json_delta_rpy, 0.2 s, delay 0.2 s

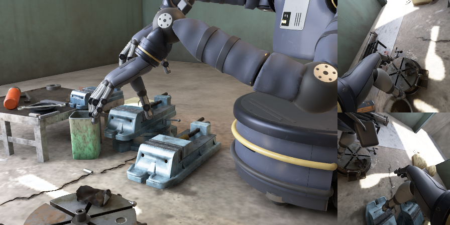R 551 -7 393, 0 0 -100, 100 0 0, 96, tips 15 -12 123, 21 106 124, 4 106 125, -13 107 122, -28 104 102. L 634 182 327, 1 0 -100, -100 7 -1, 96, tips 15 12 123, 21 -106 124, 4 -107 125, -13 -107 122, -27 -103 103. Camera 688 915 553, -20 -94 -29, -98 21 0

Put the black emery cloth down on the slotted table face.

{}
